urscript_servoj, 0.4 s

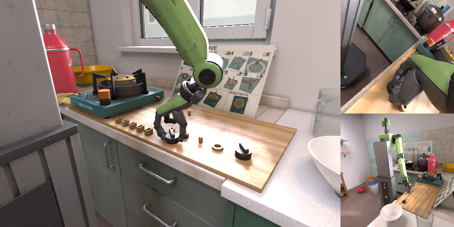R joints -50 22 21 66 12, -193 -393 830, 1 -11 -99, 99 12 0, 36, tips 15 19 125, 24 69 125, 6 71 125, -10 40 66. Torso joints 931. Base. Camera -475 49 1097, 51 -79 -35, -85 -53 -2
servoj([-0.8697, 0.3813, 0.3729, 1.1479, 0.2148])
rq_move(158)
set_thumb([0.015, 0.019, 0.125])
set_index([0.024, 0.069, 0.125])
set_middle([0.006, 0.071, 0.125])
set_ring([-0.010, 0.040, 0.066])
set_torso([0.931])
set_base([0.000, 0.000, 0.0000])

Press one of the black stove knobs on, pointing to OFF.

servoj([-0.8648, 0.3812, 0.3605, 1.1552, 0.2146])
rq_move(207)
set_thumb([0.016, 0.032, 0.122])
set_index([0.023, 0.065, 0.124])
set_middle([0.006, 0.063, 0.124])
set_ring([-0.010, 0.040, 0.063])
set_base([0.000, 0.000, 0.0001])
